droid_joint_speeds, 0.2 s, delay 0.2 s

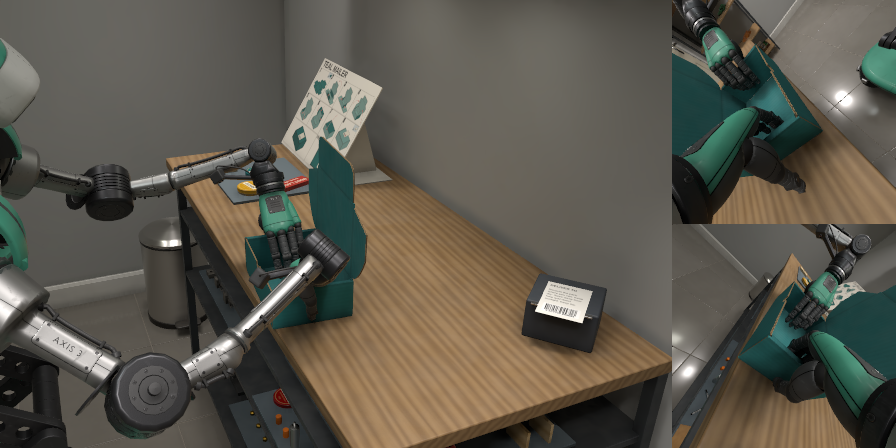R joints 59 30 -36 83 81 -75 -59, 597 -91 808, 17 14 -98, 8 98 15, 22, tips 15 32 124, 21 69 125, 4 68 125, -12 67 121, -28 65 110. L joints 67 21 -33 67 71 -93 -73, 612 129 800, 10 6 -99, 11 99 7, 95, tips 15 7 124, 20 -100 125, 4 -106 125, -12 -102 122, -28 -101 104. Torso joints 162. Base. Camera 216 -1054 1452, 37 83 -42, 91 -40 1

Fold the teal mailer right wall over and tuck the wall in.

[-0.29, 0.13, 0.10, 0.36, -0.20, 0.47, -0.14, 0.95, 0.004, 0.011, -0.006, 0.000, 0.000, 0.000, 0.000, 0.000, 0.000, -0.001, -0.005, -0.002, 0.000, 0.000, 0.000, 0.00, 0.00, 0.00, 0.00, 0.00, 0.00, -0.01, 0.07, 0.000, 0.000, 0.000, 0.000, 0.000, 0.000, 0.000, 0.000, 0.000, 0.000, 0.000, 0.000, 0.000, 0.000, 0.000, 0.000, 0.000, -0.001, 0.00]
